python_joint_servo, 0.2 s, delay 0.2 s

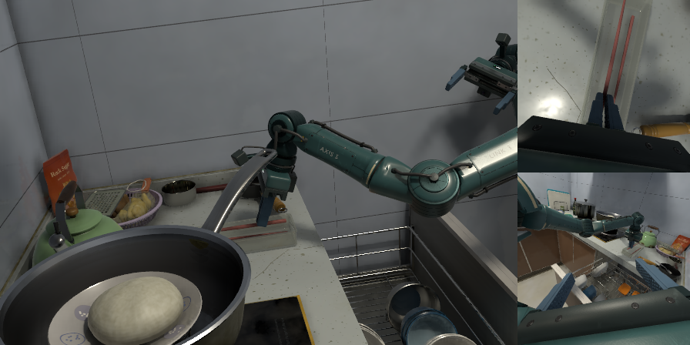R joints 27 0 -19 138 66 -89 145, 314 50 1020, 10 97 -24, 92 0 39, 110. L joints 59 47 -28 62 40 -95 39, 584 527 860, 25 22 -94, 70 -71 2, 6. Torso joints 283. Camera -112 1316 1385, 61 -70 -37, -78 -62 -11
right.servo_j([0.470, 0.000, -0.340, 2.410, 1.159, -1.559, 2.522])
right.gripper.move(0.110)
left.servo_j([1.036, 0.819, -0.493, 1.087, 0.693, -1.653, 0.681])
left.gripper.move(0.006)
torso.move(0.283)

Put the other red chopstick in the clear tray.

left.servo_j([0.981, 0.812, -0.487, 1.072, 0.687, -1.584, 0.686])
left.gripper.move(0.000)
